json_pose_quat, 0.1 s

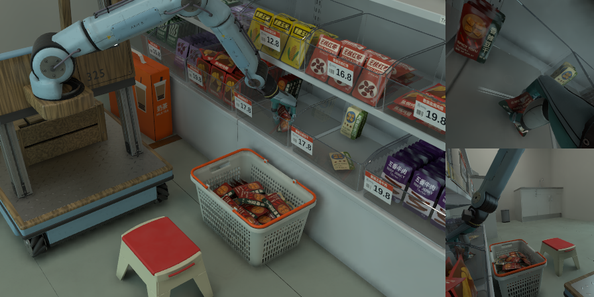R 533 652 306, 1 2 -100, 30 95 2, 10, tips 15 27 125, 22 51 126, 4 52 127, -13 53 123, -30 53 110. Camera 1766 -550 1290, -67 51 -54, 60 80 1
{"arm": {"position": [0.533, 0.652, 0.306], "rotation": [0.003, 0.154, 0.988, 0.012], "gripper": 0.010, "thumb": [0.015, 0.027, 0.125], "index": [0.022, 0.051, 0.126], "middle": [0.004, 0.052, 0.127], "ring": [-0.013, 0.053, 0.123], "little": [-0.030, 0.053, 0.110]}}

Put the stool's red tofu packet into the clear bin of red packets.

{"arm": {"position": [0.534, 0.653, 0.305], "rotation": [0.004, 0.155, 0.988, 0.012], "gripper": 0.054, "thumb": [0.015, 0.009, 0.124], "index": [0.021, 0.082, 0.126], "middle": [0.004, 0.081, 0.126], "ring": [-0.014, 0.083, 0.123], "little": [-0.029, 0.084, 0.110]}}
